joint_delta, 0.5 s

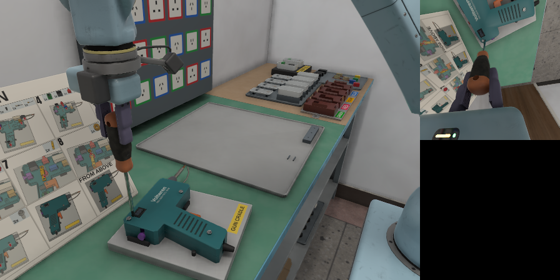R joints -10 33 39 83 -45 85 -63, 507 302 224, -1 0 -100, -100 2 1, 29. Torso joints 411. Base. Camera 199 555 414, 48 -75 -46, -84 -55 1

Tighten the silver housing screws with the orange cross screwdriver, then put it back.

R497513497490497492497471 B500500500
